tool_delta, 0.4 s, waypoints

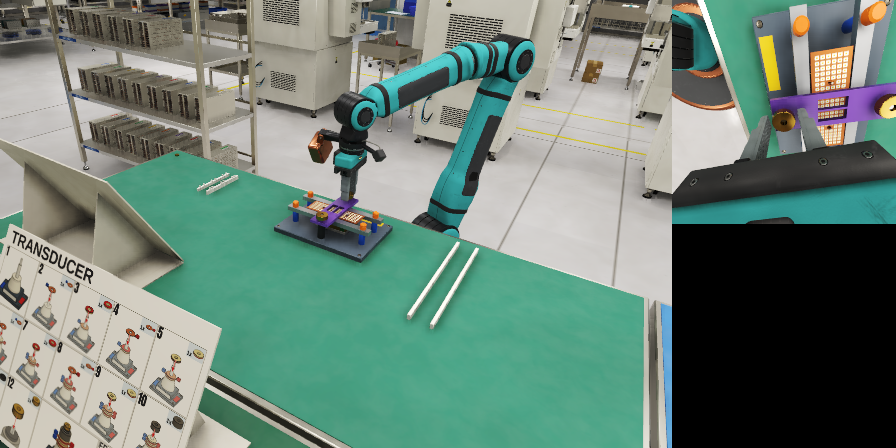R 67 573 1152, 0 100 0, -42 0 -91, 38. Camera 1460, 3 50 86, 100 -6 0

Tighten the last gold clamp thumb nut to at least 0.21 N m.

R500500500500500373500
